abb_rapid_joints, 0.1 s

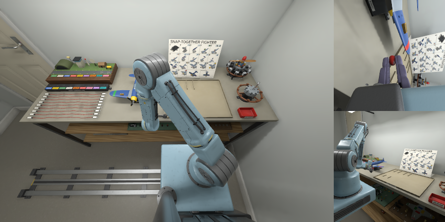R joints -41 52 12 134 72 -88 -60, 451 285 71, 89 6 -45, 45 -9 89, 12. Torso joints 549. Base. Camera 9 184 722, 53 0 -85, -1 -100 0
MoveAbsJ [-41.0,52.4,12.1,133.7,71.7,-88.0,-60.0], vmax, fine, tool0;
g_MoveTo 12.2;
Set_torso [549.1];
Set_base [0.0,0.0,0.0];

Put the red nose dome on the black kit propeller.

MoveAbsJ [-50.5,56.6,9.9,127.7,84.2,-98.2,-57.2], vmax, fine, tool0;
g_MoveTo 0.4;
Set_base [0.0,0.1,0.0];
